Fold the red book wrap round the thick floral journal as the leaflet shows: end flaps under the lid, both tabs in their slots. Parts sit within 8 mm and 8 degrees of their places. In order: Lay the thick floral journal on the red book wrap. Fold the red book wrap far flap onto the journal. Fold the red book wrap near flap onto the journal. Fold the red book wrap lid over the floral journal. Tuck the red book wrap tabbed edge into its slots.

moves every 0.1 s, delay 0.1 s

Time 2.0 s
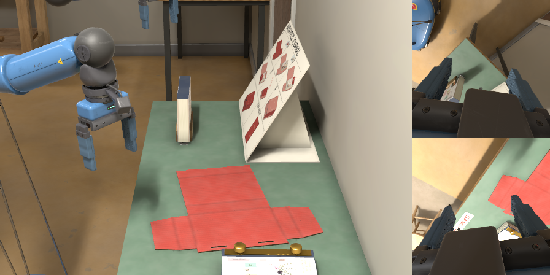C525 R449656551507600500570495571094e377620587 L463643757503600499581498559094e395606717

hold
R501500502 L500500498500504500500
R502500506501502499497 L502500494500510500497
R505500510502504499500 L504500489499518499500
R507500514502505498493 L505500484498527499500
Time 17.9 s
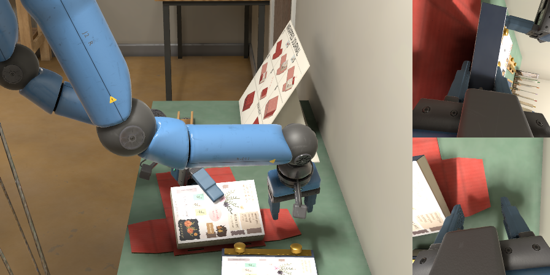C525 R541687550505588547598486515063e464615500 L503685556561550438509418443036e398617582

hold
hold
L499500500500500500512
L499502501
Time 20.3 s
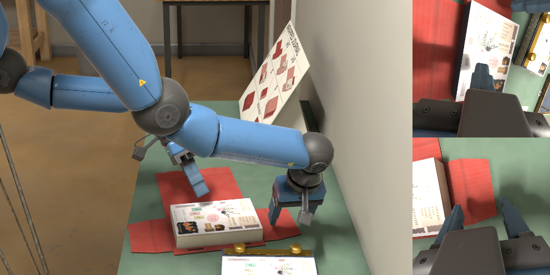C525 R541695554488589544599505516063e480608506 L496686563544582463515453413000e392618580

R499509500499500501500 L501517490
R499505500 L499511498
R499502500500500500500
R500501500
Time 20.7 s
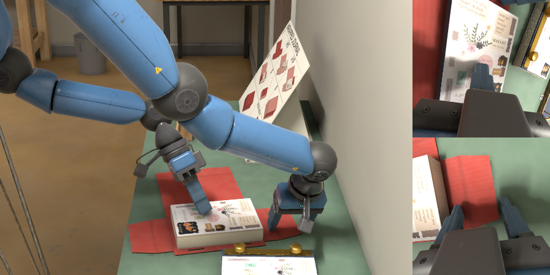C525 R540699555485589543598509517063e486603508 L497691556545581463514453413000e395618579

hold
hold
hold
R499495508 L497497509
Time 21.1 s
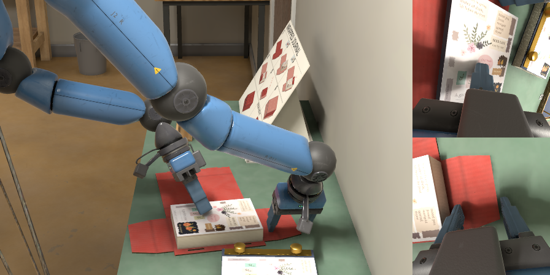C525 R540699555485589544598508517063e486603508 L497691556545581463514453413000e395618579

R496489517 L495490520
R492491528 L495489532
R488496534 L492498540
R488498530 L493513536
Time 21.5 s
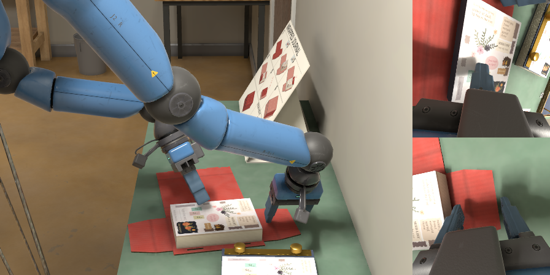C525 R538696564485589544598509517063e482605512 L495688567544582463514453413000e392618582

R490500521 L495525525
R495500510 L498527513
L499522504
L500512500
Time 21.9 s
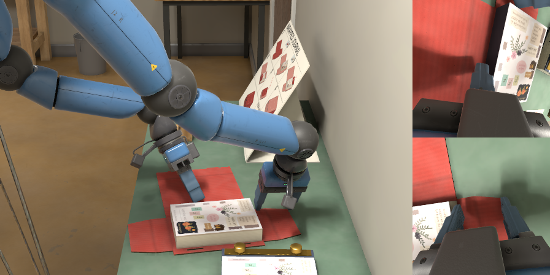C525 R534696572485589543598509516063e481605515 L493698576544582463514453413000e396617584

L500503500501499500500
hold
R500500501
hold
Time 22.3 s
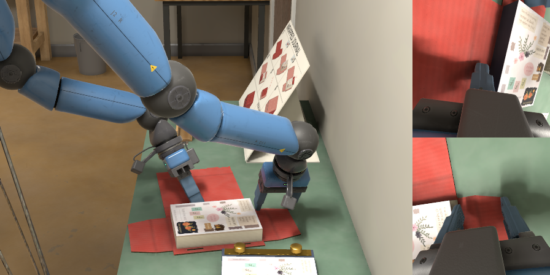C525 R534696571485589544598509516063e481605514 L493699576545582464515453413000e396617584

R500501500
R498500499
R495500499
R494500499
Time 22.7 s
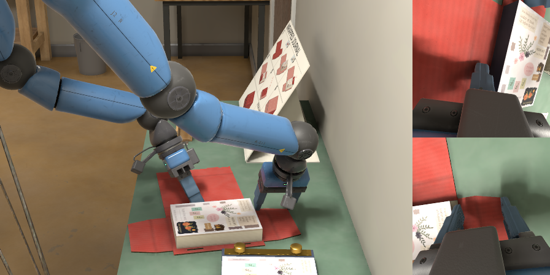C525 R533696571485589544598509516063e479606514 L493699576545582464515453413000e396617584

R496500499
R497501500
R501500500 L500500499
R510500495 L500487499
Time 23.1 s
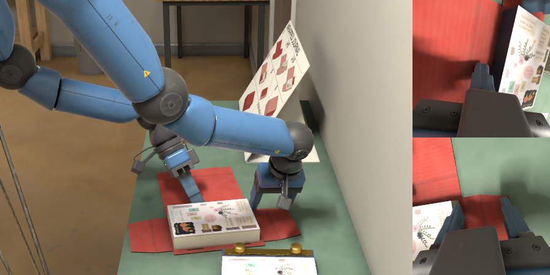C525 R532696571485589544598509516063e478607513 L493699576545582464515453413000e396617584

R518500488 L501474496
R518499477 L504472483
R513500469 L505478468
R509502470 L506489460
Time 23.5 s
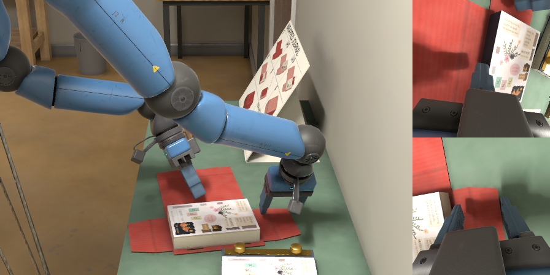C525 R538696564485589544598509516063e483605510 L494689571545582464515453413000e392618581

R507505476 L507499459
R504508487 L505509472
R501510496 L503515488
R500506500 L500512497
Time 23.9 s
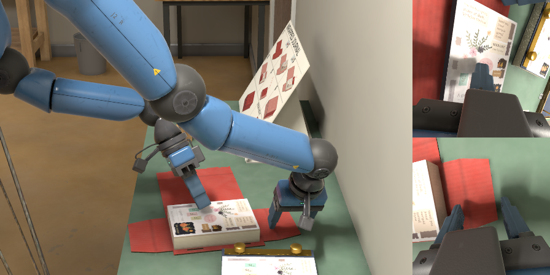C525 R541699555485589544598509517063e487602508 L497690557545582464515454413000e395618579

R500503501500500500503
R500503501
hold
hold
